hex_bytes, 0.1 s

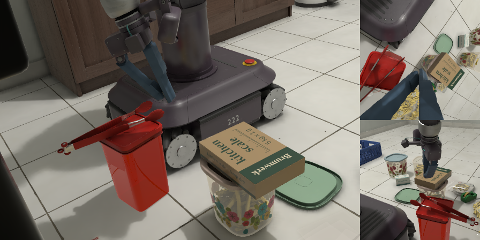R -85 417 843, 28 96 -8, 95 -29 -14, 1. Camera 729, -7 50 86, 99 13 0

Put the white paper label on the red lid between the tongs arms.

80D7727D880783C71AFF4
